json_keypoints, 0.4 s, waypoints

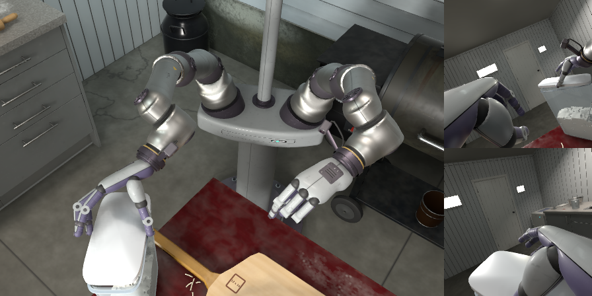R 811 -224 1168, 80 16 -57, 31 -93 17, 106, tips 11 -13 135, 30 126 131, 5 126 131, -17 107 132. L 724 92 1194, 31 -48 -82, -73 44 -53, 3, tips 16 -33 137, 24 -69 138, 5 -36 99, -11 -31 88. Camera 1195 55 1902, -65 -12 -75, -18 98 1
{"right": {"points": [714.7, -244.1, 1236.3, 791.4, -165.7, 1156.8, 830.8, -283.0, 1178.3], "thumb": [11.2, -13.0, 134.8], "index": [29.6, 125.5, 130.7], "middle": [5.5, 126.2, 131.2], "ring": [-16.9, 107.4, 132.3]}, "left": {"points": [687.2, 149.9, 1292.9, 716.1, 97.5, 1188.3, 732.7, 87.5, 1200.4], "thumb": [16.4, -33.2, 136.7], "index": [24.0, -68.8, 137.8], "middle": [5.5, -36.4, 98.6], "ring": [-10.9, -30.9, 87.8]}}

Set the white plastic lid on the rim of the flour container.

{"right": {"points": [718.3, -244.4, 1227.8, 793.9, -165.3, 1148.0, 834.6, -282.2, 1169.6], "thumb": [10.0, -7.9, 136.1], "index": [30.0, 125.6, 131.3], "middle": [5.5, 126.2, 130.7], "ring": [-17.9, 103.1, 132.6]}, "left": {"points": [687.2, 149.2, 1293.6, 715.8, 96.9, 1188.8, 732.9, 86.6, 1201.2], "thumb": [17.1, -33.1, 136.7], "middle": [5.5, -36.6, 98.2], "ring": [-10.8, -31.0, 87.9]}}
